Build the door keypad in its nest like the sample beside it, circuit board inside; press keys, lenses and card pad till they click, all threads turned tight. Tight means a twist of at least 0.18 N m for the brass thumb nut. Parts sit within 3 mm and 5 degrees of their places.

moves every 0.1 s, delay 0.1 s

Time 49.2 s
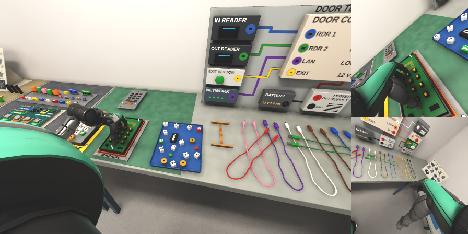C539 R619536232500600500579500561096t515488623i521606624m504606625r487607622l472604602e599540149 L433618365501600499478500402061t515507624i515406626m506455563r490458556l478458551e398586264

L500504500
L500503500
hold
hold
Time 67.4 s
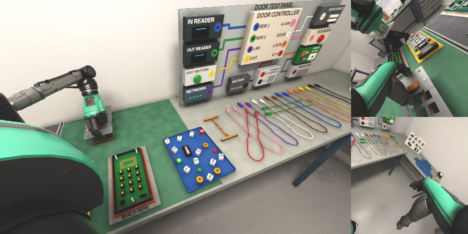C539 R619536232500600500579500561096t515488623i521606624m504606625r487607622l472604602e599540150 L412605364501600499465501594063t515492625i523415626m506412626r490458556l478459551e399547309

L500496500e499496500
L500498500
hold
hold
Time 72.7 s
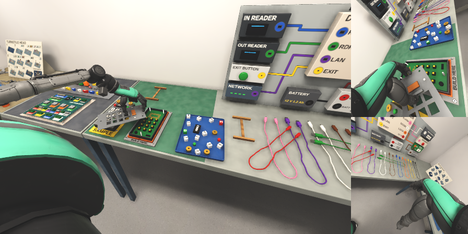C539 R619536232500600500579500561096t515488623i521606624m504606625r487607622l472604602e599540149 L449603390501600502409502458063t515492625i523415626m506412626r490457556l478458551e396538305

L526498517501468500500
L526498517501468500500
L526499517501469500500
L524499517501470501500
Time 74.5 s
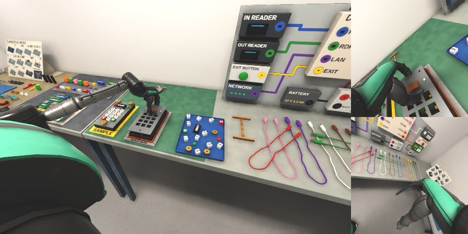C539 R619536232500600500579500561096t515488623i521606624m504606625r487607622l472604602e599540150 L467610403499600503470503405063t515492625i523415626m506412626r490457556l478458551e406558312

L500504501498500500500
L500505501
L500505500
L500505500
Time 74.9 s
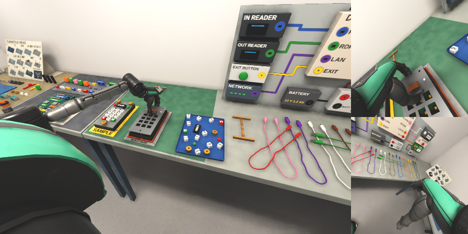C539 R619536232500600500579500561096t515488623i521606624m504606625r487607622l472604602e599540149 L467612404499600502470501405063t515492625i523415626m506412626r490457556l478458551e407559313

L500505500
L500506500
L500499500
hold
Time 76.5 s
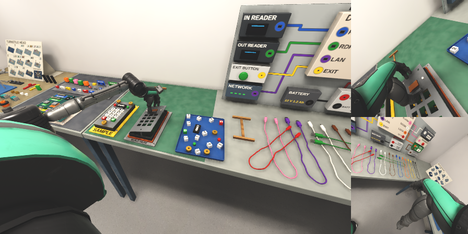C539 R619536232500600500579500561096t515488623i521606624m504606625r487607622l472604602e599540150 L467611404499600502471501404056t516490624i524413626m506423624r490457556l478458551e407559313

hold
hold
hold
L501498500
L501495500
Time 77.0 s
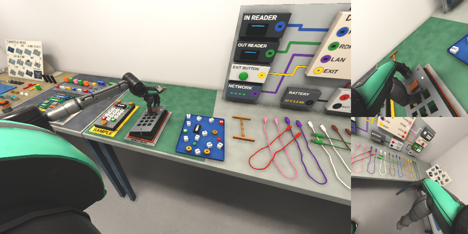C539 R619536232500600500579500561096t515488623i521606624m504606625r487607622l472604602e599540150 L467611404499600502471501404056t516490624i524413626m506423624r490457556l478458551e407559313

L501493500
L501492500
L501492500
L502492500500501500500
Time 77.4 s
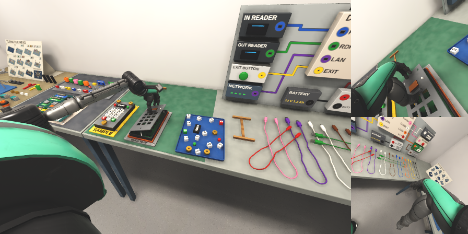C539 R619536232500600500579500561096t515488623i521606624m504606625r487607622l472604602e599540149 L467609404499600502471501404056t515489624i524413625m506423624r490457556l478458551e407558313

L502493499501501501500
L501495499501501503500i499514500
L500499499502501506500
L502503498504501507500
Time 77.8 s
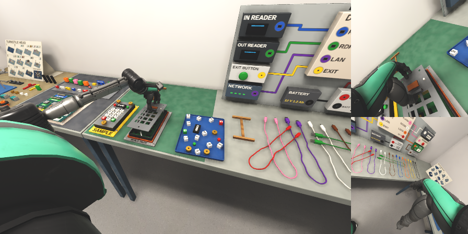C539 R619536232500600500579500561096t515488623i521606624m504606625r487607622l472604602e599540150 L467607404497600503470502405055t514488624i525412625m506423624r490457556l478458551e407557313

L503506497505501508500t502485499i498517499m500502500
L503506497504501509500
L502505498504501509500
L502505498505501509500
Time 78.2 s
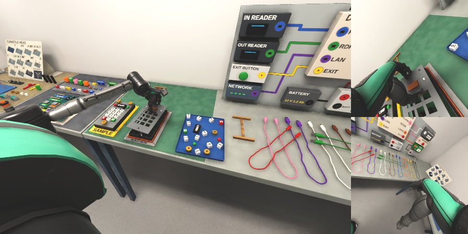C539 R619536232500600500579500561096t515488623i521606624m504606625r487607622l472604602e599540150 L468609403486599509468504405054t514488624i525412626m506425624r490457556l478458551e408559313

L502505499504501507500t503485498
L501505499502500504500
L500505499500500502500
L500505499
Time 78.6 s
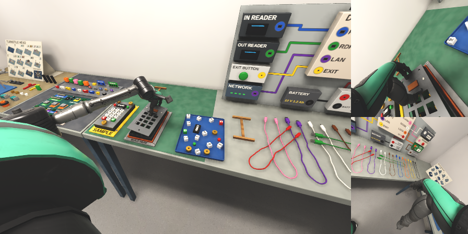C539 R619536232500600500579500561096t515488623i521606624m504606625r487607622l472604602e599540150 L468611403477596515467506406054t515488624i525412626m506425624r490457556l478458551e410561314

L500505500
L499507500
L500499500
Lt503485499i498515499
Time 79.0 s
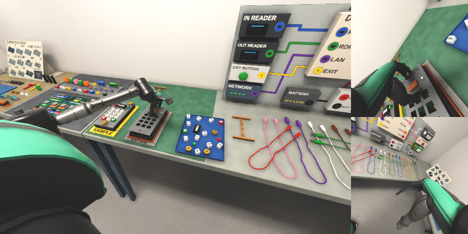C539 R619536232500600500579500561096t515488623i521606624m504606625r487607622l472604602e599540150 L468612403476596515467506406054t515488624i524412626m506425624r490457556l478458551e410561314

Lt501483498i499515499
hold
hold
hold
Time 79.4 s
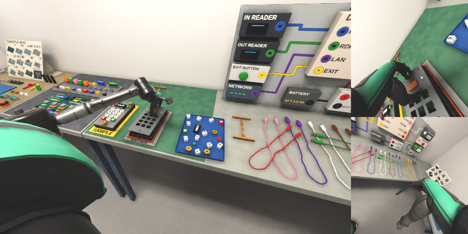C539 R619536232500600500579500561096t515488623i521606624m504606625r487607622l472604602e599540149 L468612403476596514467505406054t515487624i525411626m506425624r490457556l478458551e410561314

L499495500
L499492500
L500493500
L500496499
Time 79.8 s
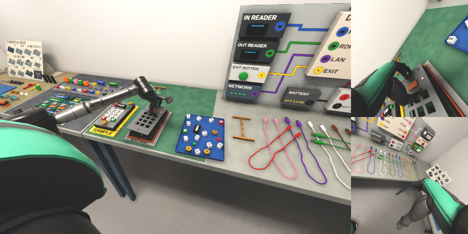C539 R619536232500600500579500561096t515488623i521606624m504606625r487607622l472604602e599540149 L468610403476596514466506406054t514487624i525411626m506425624r490457556l478458551e410561314

L500497500
Lt504484498i498516499
hold
hold
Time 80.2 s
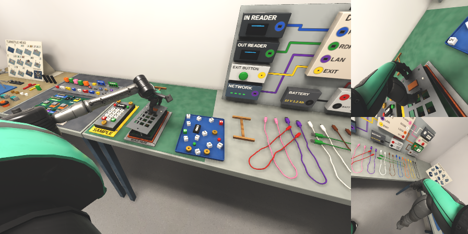C539 R619536232500600500579500561096t515488623i521606624m504606625r487607622l472604602e599540150 L468609403476596514466506406053t514487624i525411626m506425624r490457556l478458551e409560314

L500499499500498499500
L498500498499494496500
L497502498498493495500
L498503499498495496500
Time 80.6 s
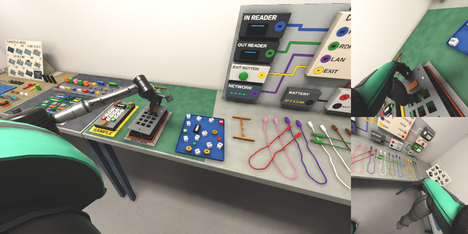C539 R619536232500600500579500561096t515488623i521606624m504606625r487607622l472604602e599540149 L468609403478597513470506405054t515487624i525411626m506425624r490457556l478458551e409560314

L499504500499497498500
L500505500
L500505500
L500505499
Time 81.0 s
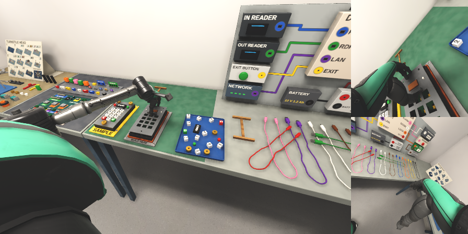C539 R619536232500600500579500561096t515488623i521606624m504606625r487607622l472604602e599540149 L467612402481598511476506403054t515487624i525411626m506425624r490457556l478458551e409561313

L500505499
L500506500
L500499500t501484498i498515499
hold
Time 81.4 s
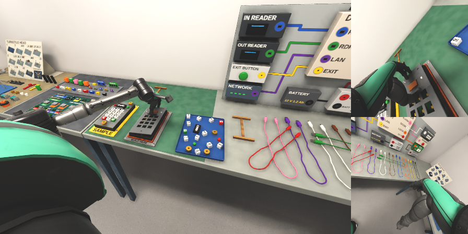C539 R619536232500600500579500561096t515488623i521606624m504606625r487607622l472604602e599540150 L467613403481598511476506403053t514487624i525411626m506425624r490457556l478458551e410562314

hold
hold
hold
hold
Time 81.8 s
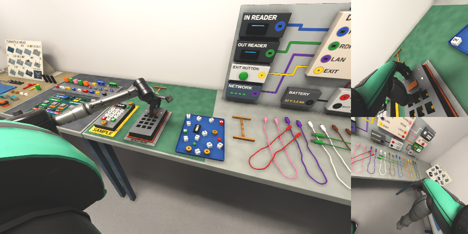C539 R619536232500600500579500561096t515488623i521606624m504606625r487607622l472604602e599540149 L467613402481598511475506403053t513487624i524411625m506425624r490457556l478458551e409562313

L500495500
L500493500
L500493500
L500495500
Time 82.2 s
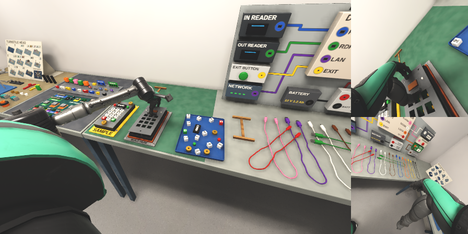C539 R619536232500600500579500561096t515488623i521606624m504606625r487607622l472604602e599540149 L467612402481598511476506403053t513486624i524411625m506425624r490457556l478458551e409561313

hold
L500498500
hold
hold
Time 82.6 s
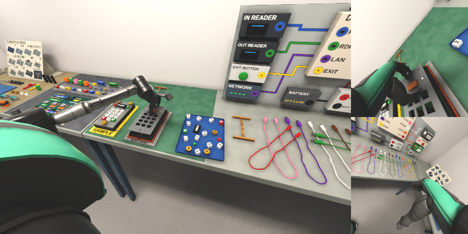C539 R619536232500600500579500561096t515488623i521606624m504606625r487607622l472604602e599540150 L467611402481598511475506403053t513486624i524411625m506425624r490457556l478458551e409561313

hold
L500500499
L500501498
L500501499
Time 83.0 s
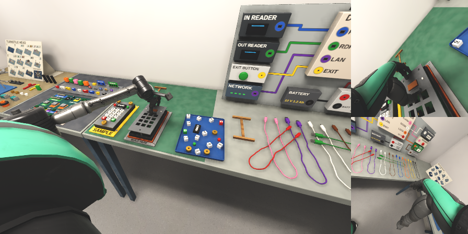C539 R619536232500600500579500561096t515488623i521606624m504606625r487607622l472604602e599540149 L467611402481598511476506403053t513486624i524411625m506425624r490457556l478458551e409561313

L500501499501499500500
hold
hold
L500499500
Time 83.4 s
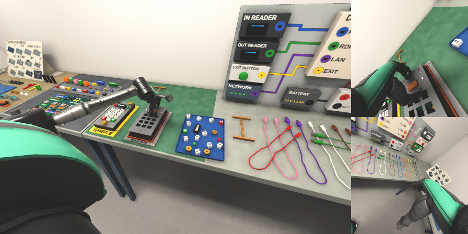C539 R619536232500600500579500561096t515488623i521606624m504606625r487607622l472604602e599540149 L467611402481597512476507403053t513486624i524411625m506425624r490457556l478458551e409561313

hold
hold
hold
L501500500499500500500
hold
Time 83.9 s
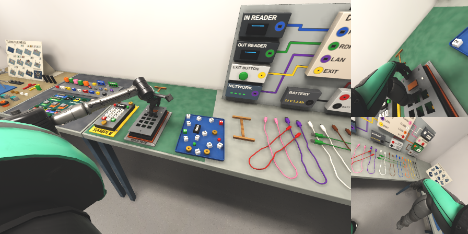C539 R619536232500600500579500561096t515488623i521606624m504606625r487607622l472604602e599540149 L467611402481597512476507403053t513486624i524411625m506425624r490457556l478458551e409561313

hold
L500500499t504484498
L500501499
L500502500
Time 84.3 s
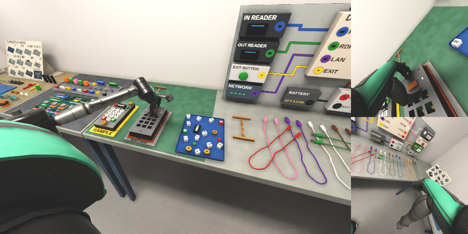C539 R619536232500600500579500561096t515488623i521606624m504606625r487607622l472604602e599540149 L468612402481598511476506403053t514486624i524411625m506425624r490457556l478458551e409561313

L500502500
L500501500
hold
hold
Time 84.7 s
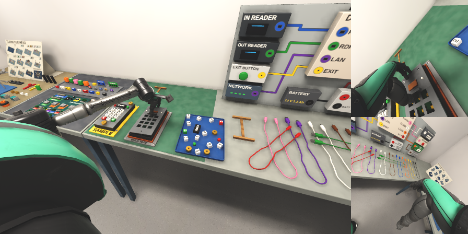C539 R619536232500600500579500561096t515488623i521606624m504606625r487607622l472604602e599540150 L467613402481598511476506403053t514486624i524411625m506425624r490457556l478458551e409562313

hold
L500500499500501500500
hold
L499500500500501500500t502484498
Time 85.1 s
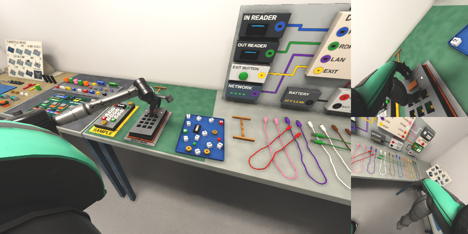C539 R619536232500600500579500561096t515488623i521606624m504606625r487607622l472604602e599540150 L467613402481598511476506403053t514486624i524411625m506425624r490457556l478458551e409562313

hold
L499499500501501500500
hold
hold
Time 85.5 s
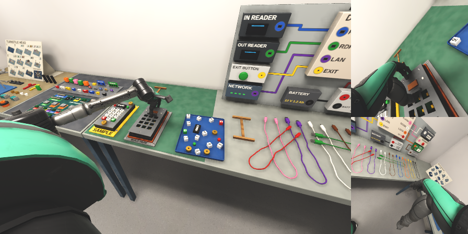C539 R619536232500600500579500561096t515488623i521606624m504606625r487607622l472604602e599540150 L467613402481598511475506403053t514486624i524411625m506425624r490457556l478458551e409561313

hold
L500500500
L500502500
L500504499
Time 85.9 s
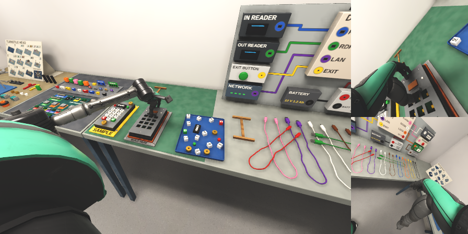C539 R619536232500600500579500561096t515488623i521606624m504606625r487607622l472604602e599540150 L467613402481598512474507404053t514486624i524411625m506425624r490457556l478458551e409561313

L500504499
L500503500
L500503500
L500503500
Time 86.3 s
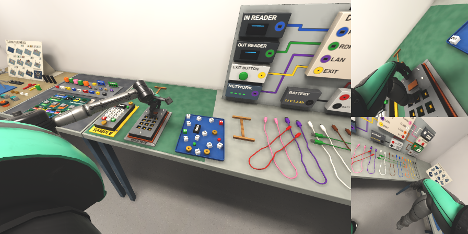C539 R619536232500600500579500561096t515488623i521606624m504606625r487607622l472604602e599540150 L467615402481598512475507404053t514486624i524411625m506425624r490457556l478458551e409562313

L500499500
hold
hold
hold
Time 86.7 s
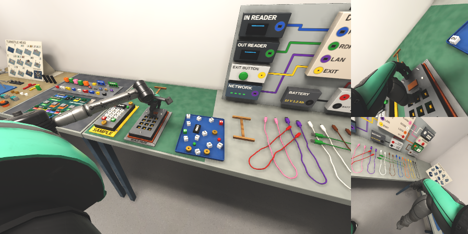C539 R619536232500600500579500561096t515488623i521606624m504606625r487607622l472604602e599540149 L467615402481598511475506404053t514486624i524410625m506425624r490457556l478458551e409562313

hold
hold
L500500500t502489499i499512500
Lt501496500i500504500
Lt500501500i500499500m500499500
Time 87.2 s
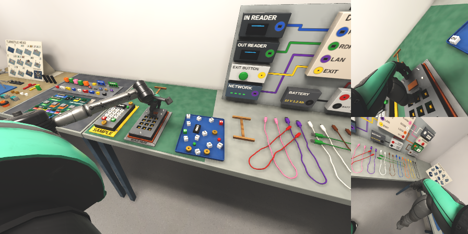C539 R619536232500600500579500561096t515488623i521606624m504606625r487607622l472604602e599540150 L467615402481598512474507404053t514486624i524410625m506425624r490457556l478458551e409562313

Lt500501500i500498500m500498500
Lt500502500i500498500m500497500
Lt500503500i500497500m500497500
Lt500508500i500495500m500493500r500501501l500501501
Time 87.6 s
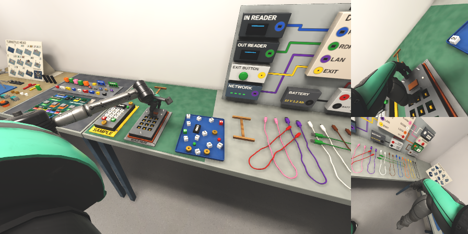C539 R619536232500600500579500561096t515488623i521606624m504606625r487607622l472604602e599540150 L467615402481598512474506404056t514487624i524408625m506423624r490457556l478458551e409562313

Lt500514500i500492500m500486501l500501504
Lt501514500i499495500m500487501r500502506l500501503
Lt501507500i499499500r500501504l501502504
L500498500i500503500r500502507l501501504
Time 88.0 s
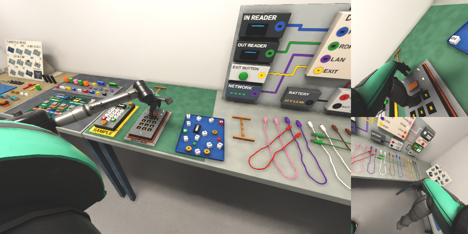C539 R619536232500600500579500561096t515488623i521606624m504606625r487607622l472604602e599540150 L467615402481598512474506404076t514497624i524401625m506411625r490458558l478460554e409562313

L500487499t501504499i500504500l501501504
L500474499i500504500r500501504l500500503
L499469499t500501500i500504500l501500502
L500472500t500499500r500500501
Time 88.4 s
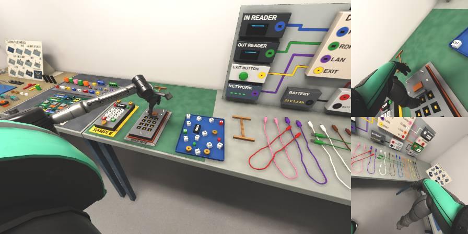C539 R619536232500600500579500561096t515488623i521606624m504606625r487607622l472604602e599540150 L467608402481598512474507404079t515501624i524406625m506408625r490460565l478461559e409560313

L500483500t500498501i500501500
Lt500498500
L500499500
hold
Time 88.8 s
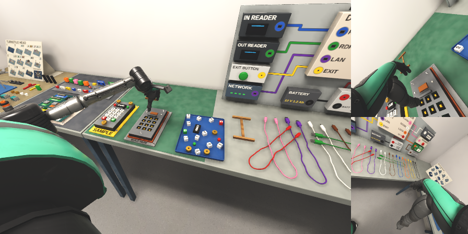C539 R619536232500600500579500561096t515488623i521606624m504606625r487607622l472604602e599540150 L467602402481598511474506404076t515499624i524408625m506408625r490460566l479461560e408558314

L502500499t500497500i500503500m500503500
L512502495499501499500t500492500i500508500m500508500
L524503489498503498500t500487500i500512500m500512500
L539504483498504498500t500488500i500512500m500512500
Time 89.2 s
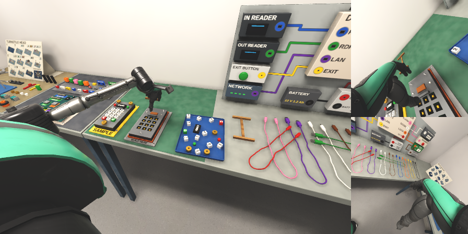C539 R619536232500600500579500561096t515488623i521606624m504606625r487607622l472604602e599540150 L471602400482598511474506404066t515494624i524413625m506413625r490460566l479461560e409559314

L549506478498505497500t500489500i500512500m500512500
L555507476497506496500t500490500i500511500m500511500
L556506475497506496500t500492500i500505500m500505500
L556506475497506496500t500498500i500504500m500503500e529515508
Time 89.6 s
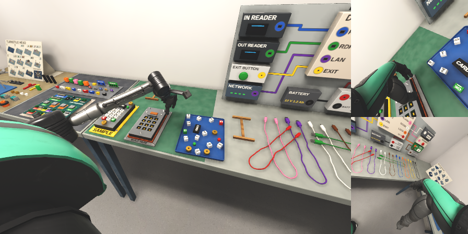C539 R619536232500600500579500561096t515488623i521606624m504606625r487607622l472604602e599540150 L488605393487599509467504406040t515482624i524426625m506426626r490460566l479461560e417566317

L555506475497506496500t500497500m500501500
L555507475496506496500i500503499m500503499
L555507475497506496500t500499500i500501500m500501500
L555506475497506496500t500499500
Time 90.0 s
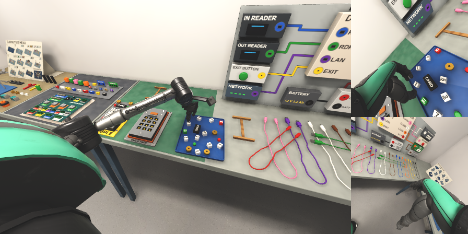C539 R619536232500600500579500561096t515488623i521606624m504606625r487607622l472604602e599540150 L516608381494600504458501409031t515477624i524431625m506430625r490460566l479461560e430573320

L553507476497505496500
L545508480497504496500
L534510485498504497500
L519510492
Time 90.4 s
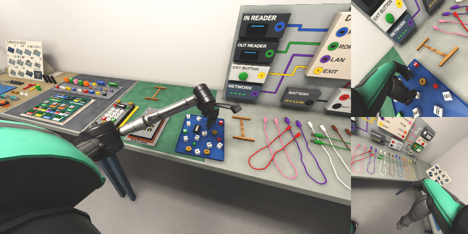C539 R619536232500600500579500561096t515488623i521606624m504606625r487607622l472604602e599540150 L536612371499600500452499412031t515476624i524430625m506430625r490460566l479461560e445578320

L507509497
L501507499
L499504500
hold
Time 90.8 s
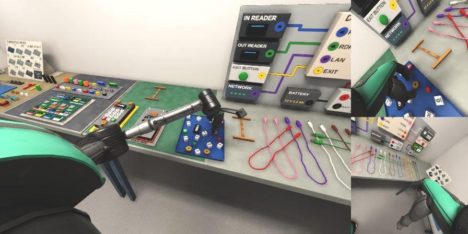C539 R619536232500600500579500561096t515488623i521606624m504606625r487607622l472604602e599540150 L540615370500600500451499413031t515476624i524430625m506430625r490460566l479461560e449580319

hold
L500500500
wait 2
L501507501e499499501
L502513502
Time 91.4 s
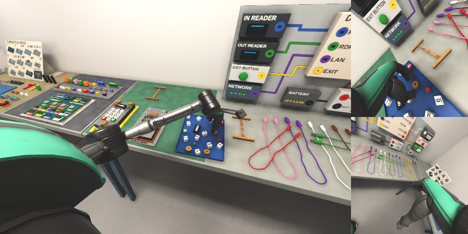C539 R619536232500600500579500561096t515488623i521606624m504606625r487607622l472604602e599540150 L540616370500600500451500413031t515476624i524430625m506430625r490460566l479461560e448580319

L502515502
L501514501t500497500i500503500m500503500
L500509501t500492500i500509500m500509500
L500503500t500498500i500501500m500501500
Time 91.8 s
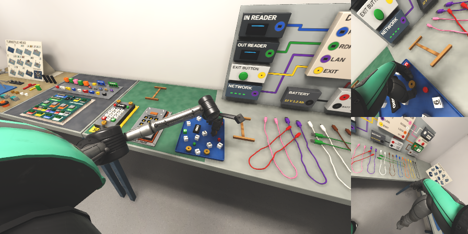C539 R619536232500600500579500561096t515488623i521606624m504606625r487607622l472604602e599540150 L541622370500600500451499413028t515475624i524432626m506432626r490460566l479461560e449581318

Lt500493499i500503499m500503499r500500499l500500499
Lt501488497i499506498m500505498r500500497l500500497
Lt501485496i499509498m500509497l501500497
Lr500500497
